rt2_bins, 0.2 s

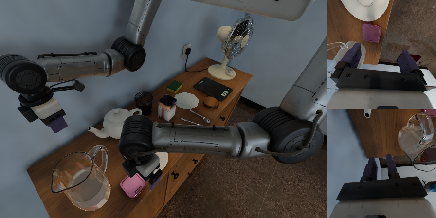R 522 -255 1048, 0 0 -100, -7 100 0, 27. L 421 11 963, 0 0 -100, -1 100 0, 94. Base. Camera 534 175 1418, -55 -45 -70, -67 74 4

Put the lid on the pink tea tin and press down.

0 128 128 128 128 128 128 182 128 128 128 128 128 128 0 138 128 128
